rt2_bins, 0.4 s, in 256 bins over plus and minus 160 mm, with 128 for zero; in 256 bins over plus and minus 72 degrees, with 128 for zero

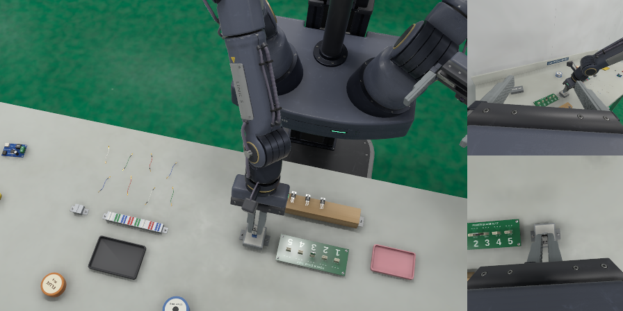R 497 -80 48, 39 0 -92, 0 -100 0, 9. L 324 205 319, 82 -55 -16, -56 -83 -4, 110. Camera 876 -5 1102, -45 -14 -88, -24 97 -3

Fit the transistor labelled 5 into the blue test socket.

0 128 128 125 128 128 128 254 128 128 128 128 128 128 0
